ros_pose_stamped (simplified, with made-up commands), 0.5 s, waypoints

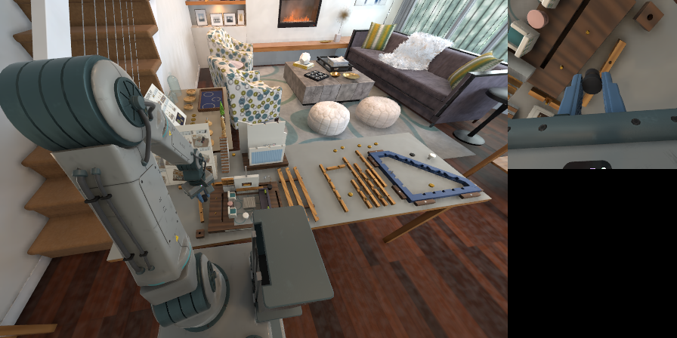R 76 -334 127, 0 0 -100, 73 69 0, 22. Base. Head -97 49. Camera -86 72 741, -8 -66 -75, -99 12 0
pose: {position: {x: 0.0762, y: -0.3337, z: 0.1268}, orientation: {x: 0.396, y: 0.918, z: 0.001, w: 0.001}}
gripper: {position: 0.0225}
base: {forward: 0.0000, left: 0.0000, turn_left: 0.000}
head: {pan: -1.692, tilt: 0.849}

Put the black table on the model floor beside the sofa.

pose: {position: {x: -0.1053, y: -0.2858, z: 0.1541}, orientation: {x: 0.624, y: 0.781, z: 0.000, w: 0.001}}
gripper: {position: 0.0005}
base: {forward: 0.0000, left: 0.0000, turn_left: 0.001}
head: {pan: -1.691, tilt: 0.849}
